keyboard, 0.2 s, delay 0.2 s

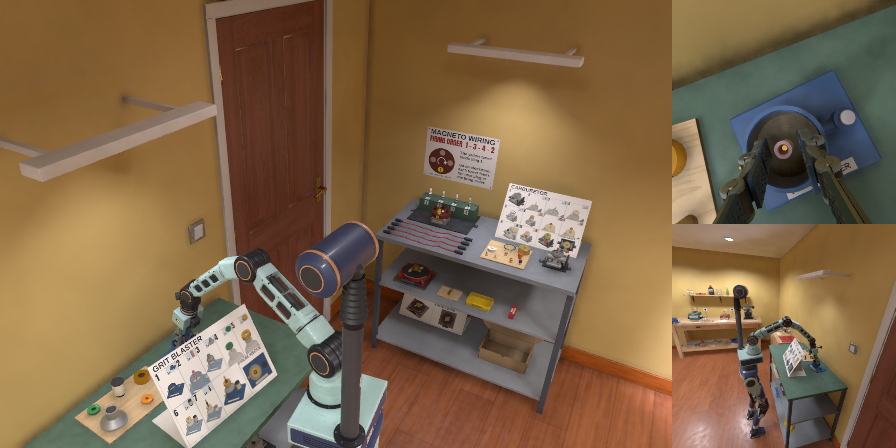R -570 1398 1617, -28 94 19, 58 1 81, 32. Base. Camera 2307, 1 48 88, 100 -1 0

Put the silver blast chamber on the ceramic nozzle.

> a1 r27 s3
